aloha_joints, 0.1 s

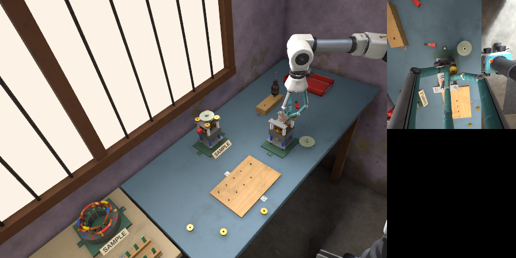R joints 99 56 -87 98 -87 96 81, 525 -246 172, 1 0 -100, -78 62 0, 15, tips 0 -13 197, -14 8 189, -7 -10 193. Torso joints 315. Base. Camera 81 602 1004, 59 -43 -68, -69 -71 -15
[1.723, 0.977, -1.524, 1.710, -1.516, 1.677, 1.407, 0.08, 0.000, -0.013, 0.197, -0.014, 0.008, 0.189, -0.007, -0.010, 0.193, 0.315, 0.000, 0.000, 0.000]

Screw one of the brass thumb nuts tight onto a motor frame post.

[1.735, 0.977, -1.518, 1.712, -1.505, 1.695, 1.414, 0.09, 0.000, -0.018, 0.198, 0.014, 0.011, 0.199, -0.019, 0.004, 0.199, 0.315, 0.000, 0.000, 0.000]
